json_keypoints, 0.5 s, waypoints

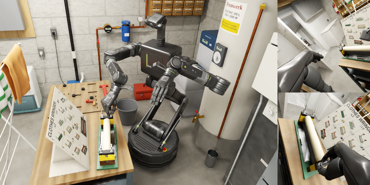R 624 97 122, 0 0 -100, 100 6 0, 7, tips 16 31 124, 16 61 126, 7 45 63, -10 43 56, -22 42 51. L 495 331 272, 34 7 -94, -92 -18 -34, 96, tips 15 12 123, 21 -106 124, 4 -106 125, -13 -107 122, -28 -104 102. Base. Camera 1239 829 881, -64 -54 -54, -66 75 3
{"right": {"points": [623.9, 97.2, 242.1, 610.7, 95.9, 122.0, 637.9, 97.6, 122.1], "thumb": [15.5, 30.8, 124.2], "index": [15.6, 60.5, 125.5], "middle": [6.6, 45.4, 62.7], "ring": [-10.4, 43.0, 55.7], "little": [-22.1, 41.7, 50.8]}, "left": {"points": [454.9, 322.5, 385.1, 442.0, 319.9, 252.4, 548.8, 341.2, 292.4], "thumb": [15.1, 12.0, 123.1], "index": [21.1, -105.7, 124.2], "middle": [4.0, -106.2, 125.3], "ring": [-12.5, -106.9, 121.5], "little": [-28.1, -104.4, 102.2]}, "base": [0.0, 0.0, 0.000]}

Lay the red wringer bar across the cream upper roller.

{"right": {"points": [623.9, 97.2, 246.1, 608.2, 95.7, 126.0, 640.4, 97.8, 126.2], "thumb": [15.5, 27.8, 124.2], "index": [14.7, 65.9, 125.6], "middle": [6.7, 44.6, 71.2], "ring": [-9.3, 38.6, 63.1], "little": [-22.2, 40.4, 56.6]}, "left": {"points": [455.7, 322.6, 385.2, 441.9, 319.4, 252.7, 549.1, 340.2, 291.8]}, "base": [0.5, 0.2, -0.001]}
